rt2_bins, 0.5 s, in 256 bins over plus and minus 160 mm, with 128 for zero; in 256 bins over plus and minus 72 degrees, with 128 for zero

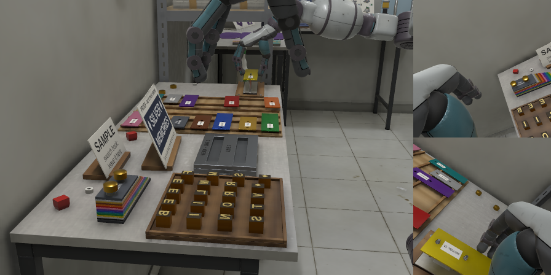R 635 -557 79, 5 2 -100, 100 3 5, 45, tips 21 25 154, 30 90 155, 6 90 155. L 580 468 291, 0 0 -100, -98 -20 0, 119, tips 22 14 152, 30 -130 154, 6 -130 154. Base. Camera 545 1114 415, 14 -93 -34, -99 -15 0

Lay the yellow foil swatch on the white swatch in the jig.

0 128 128 100 128 128 128 191 128 127 128 128 128 128 128 128 128 128 128 128 128 128 128 0 128 128 128 128 128 128 128 128 128 128 128 128
